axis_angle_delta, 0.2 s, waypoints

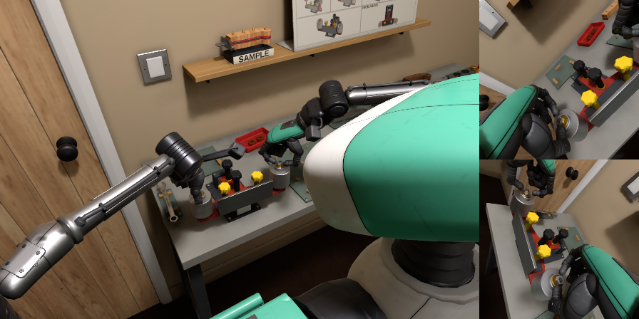R 470 -87 132, 0 -1 -100, 77 64 -1, 10, tips 17 29 107, 18 65 108, 6 44 74, -10 40 66, -21 39 59. L 480 137 134, 0 -1 -100, -97 25 -1, 10, tips 17 -29 106, 18 -65 108, 6 -44 74, -10 -40 66, -21 -39 59. Base. Camera -24 263 627, 71 -34 -62, -46 -88 -5

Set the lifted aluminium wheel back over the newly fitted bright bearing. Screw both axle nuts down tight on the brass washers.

right position: 0.2 0.1 0.1; rotation: 0.02 -0.01 1.00 23.5; gripper: 1.1; thumb: 0.0 0.0 0.0; index: 0.0 0.0 0.0; middle: 0.0 0.0 0.0; ring: 0.0 0.0 0.0; little: 0.0 0.0 0.0
left position: -0.1 0.0 0.0; rotation: 0.01 0.03 1.00 15.5; gripper: 1.0; thumb: 0.0 0.0 0.0; index: 0.0 0.0 0.0; middle: -0.1 0.0 0.0; ring: 0.0 0.0 -0.1; little: 0.0 0.0 0.0
base: 0.0 0.0 0.0
